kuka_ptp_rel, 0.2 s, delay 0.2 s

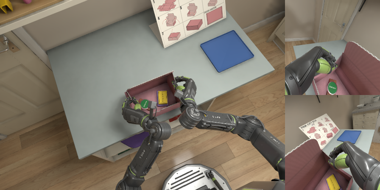R joints 43 11 -51 107 -21 -104 128, 571 -76 1019, 78 26 -57, 33 -94 3, 0, tips 17 40 124, 23 54 125, 7 52 125, -10 43 55, -22 42 51. L joints 38 17 -43 112 -20 -99 123, 574 135 1018, 78 -26 -57, -33 -94 -2, 0, tips 20 -41 124, 23 -56 125, 6 -51 125, -10 -43 56, -22 -42 51. Torso joints 440. Base. Camera 227 152 1867, 38 -8 -92, -40 -91 -9

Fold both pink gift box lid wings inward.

R: PTP_REL {A1 -2.04, A2 0.85, A3 -1.32, A4 0.69, A5 -2.11, A6 0.71, A7 1.35}
L: PTP_REL {A1 -2.73, A2 0.98, A3 -0.80, A4 0.85, A5 -2.29, A6 1.94, A7 2.17}
L: SET_thumb({thumb_x -1.5, thumb_y 0.5, thumb_z 0.8})
L: SET_index({index_x 0.6, index_y -3.3, index_z 1.8})
L: SET_middle({middle_x 0.4, middle_y -1.3, middle_z 0.1})
